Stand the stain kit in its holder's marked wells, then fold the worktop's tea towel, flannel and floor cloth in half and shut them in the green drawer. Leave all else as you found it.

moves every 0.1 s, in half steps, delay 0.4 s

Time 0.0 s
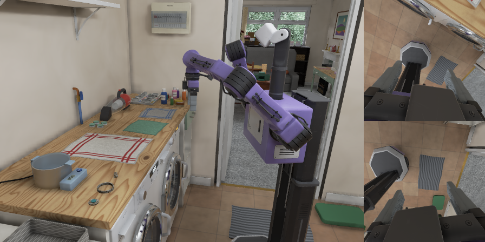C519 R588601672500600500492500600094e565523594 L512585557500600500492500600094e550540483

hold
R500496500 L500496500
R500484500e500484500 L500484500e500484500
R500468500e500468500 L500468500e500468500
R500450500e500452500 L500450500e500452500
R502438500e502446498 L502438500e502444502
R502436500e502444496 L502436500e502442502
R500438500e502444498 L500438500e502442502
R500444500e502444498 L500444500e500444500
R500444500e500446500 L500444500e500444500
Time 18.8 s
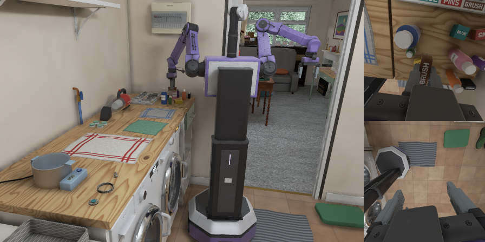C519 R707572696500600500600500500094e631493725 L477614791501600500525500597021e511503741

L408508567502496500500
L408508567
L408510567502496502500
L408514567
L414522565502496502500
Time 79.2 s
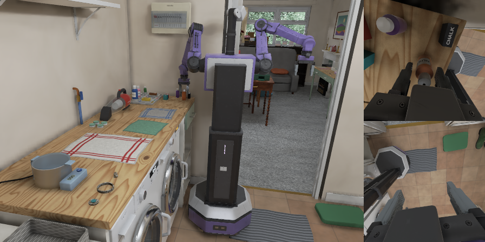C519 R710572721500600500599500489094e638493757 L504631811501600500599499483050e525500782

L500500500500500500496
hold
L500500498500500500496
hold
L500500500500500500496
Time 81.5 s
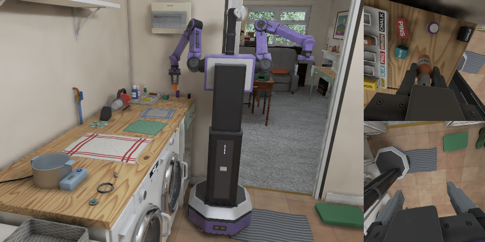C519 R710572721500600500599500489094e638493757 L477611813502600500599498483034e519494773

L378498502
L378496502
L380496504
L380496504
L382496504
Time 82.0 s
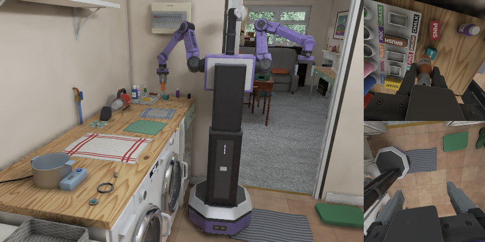C519 R710572721500600500599500489094e638493757 L451611814501600500599499483034e504499778

L380496504
L380498506500500502500
L384502503
L410522503
L438542502e457554512
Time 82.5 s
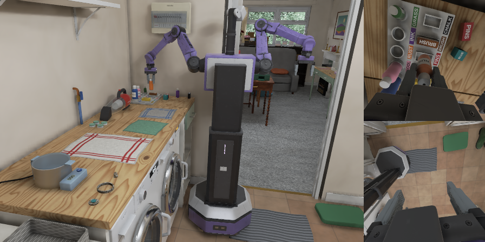C519 R710572721500600500599500489094e638493757 L426610815501600499599499483034e488507779

L470552503
L488546503
L498530502
hold
hold
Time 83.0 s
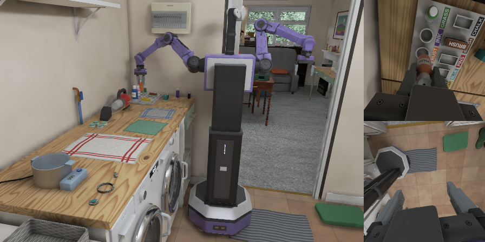C519 R710572721500600500599500489094e638493757 L411616815501600499599499483034e475519781

hold
hold
hold
L502500500
L502502500
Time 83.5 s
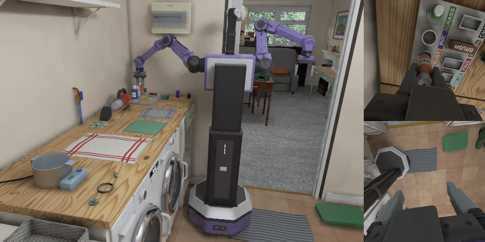C519 R710572721500600500599500489094e638493757 L411619816500600500599500483034e474521782

L500506500
L500508500
L500510500
L500510500
L502512500
L502512500
L502512500
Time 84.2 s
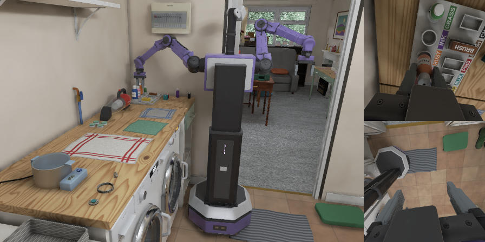C519 R710572721500600500599500489094e638493757 L411620816500600500599500483034e474522782

L500512500
L500514500
L500514500
L500512500
L500512500
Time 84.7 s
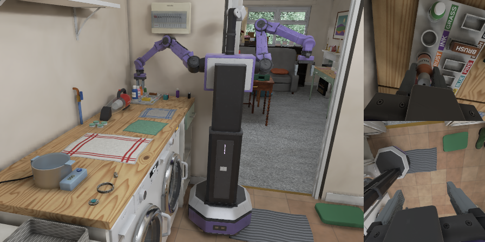C519 R710572721500600500599500489094e638493757 L411623816500600500599500483034e473523783

L502510500
L502510500
L502508500
L500506500
L500504500
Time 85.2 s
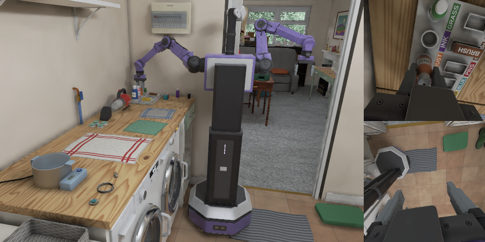C519 R710572721500600500599500489094e638493757 L411626816500600500599500483034e473525783

hold
hold
L500504500500500500518
hold
hold
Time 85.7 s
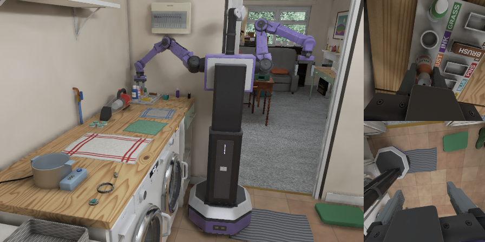C519 R710573721500600500599500489094e638493757 L411627816500600500599500483034e472525783

hold
hold
hold
hold
L500482500
L500462500
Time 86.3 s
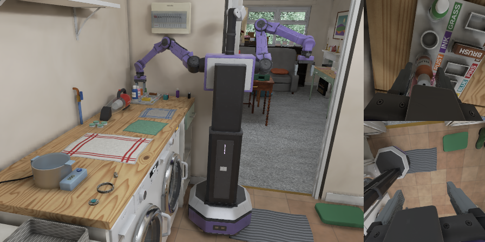C519 R710572721500600500599500489094e638493757 L411628816500600500599500483052e472525783

L500434500
L504418502
L523416506
L547424511
L574452517
